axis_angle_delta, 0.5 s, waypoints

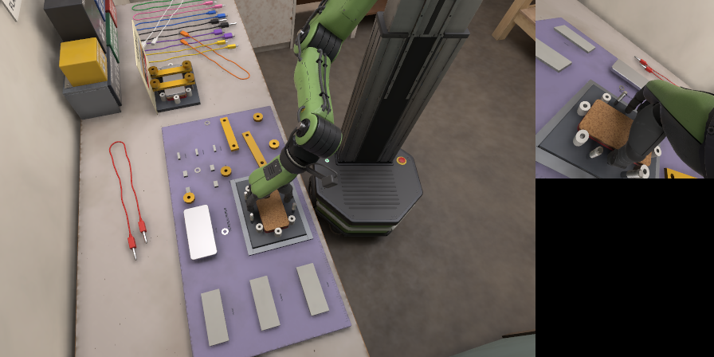R 474 -475 43, 1 2 -100, 27 -96 -2, 49, tips 15 3 124, 15 90 126, 7 43 74, -10 40 66. Base. Camera 811 -482 728, -51 0 -86, 0 100 1

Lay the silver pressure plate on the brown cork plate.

position: 0.0 -0.1 2.4; rotation: -0.35 0.03 -0.94 1.9; gripper: 4.9; thumb: 0.0 0.0 0.0; index: 0.0 0.0 0.0; middle: 0.0 0.0 -0.1; ring: 0.0 0.0 0.0
base: 0.0 0.0 0.0
